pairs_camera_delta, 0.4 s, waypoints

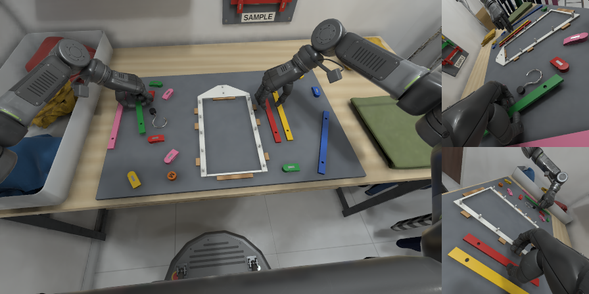R 160 -137 626, -1 52 85, -99 10 -7, 27, tips 15 26 124, 24 68 125, 6 68 125, -10 40 66, -22 39 60. L -275 -135 666, -1 52 86, -96 24 -16, 5, tips 18 -32 106, 18 -61 107, 6 -43 71, -10 -40 63, -21 -39 57. Base. Head -5 54. Camera 522, 1 -52 -86

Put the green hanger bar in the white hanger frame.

R: position x=+0 y=+0 z=+1 rotation rx=+0.3 ry=+0.7 rz=+0.2 grip=+1 thumb thumb_x=+0 thumb_y=+0 thumb_z=+0 index index_x=+0 index_y=-1 index_z=+1 middle middle_x=+0 middle_y=+0 middle_z=+0 ring ring_x=+0 ring_y=+1 ring_z=+0 little little_x=+1 little_y=+0 little_z=+0 | L: position x=+30 y=-12 z=-39 rotation rx=+0.1 ry=-3.3 rz=-5.5 grip=-5 thumb thumb_x=+0 thumb_y=-6 thumb_z=-2 index index_x=+1 index_y=+7 index_z=-2 middle middle_x=+0 middle_y=+0 middle_z=-5 ring ring_x=+0 ring_y=+0 ring_z=-5 little little_x=+1 little_y=-1 little_z=-3 | base forward=-1 left=+0 turn_left=+0.0 | head pan=+0.0 tilt=-0.1
